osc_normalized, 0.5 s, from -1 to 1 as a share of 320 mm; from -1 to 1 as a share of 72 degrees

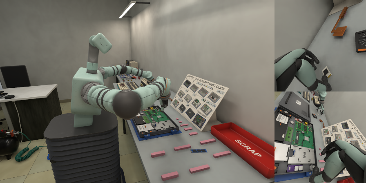R 451 -232 157, 0 0 -100, 62 78 0, 24, tips 13 14 90, 14 65 91, 5 36 62. L 678 423 23, -1 0 -100, -93 37 1, 25, tips 13 -13 90, 13 -65 92, 6 -37 62. Base. Camera 127 -943 534, 22 92 -32, 97 -25 -3

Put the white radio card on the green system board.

[-0.004, -0.043, 0.017, 0.002, -0.004, 0.039, 0.38, 0.000, 0.000, 0.000, 0.000, 0.000, 0.000, 0.000, 0.000, 0.000, 0.002, 0.002, 0.000, -0.002, -0.001, -0.001, 0.36, 0.000, 0.000, 0.000, 0.000, 0.000, 0.000, 0.000, 0.000, 0.000, 0.000, 0.000, 0.000]
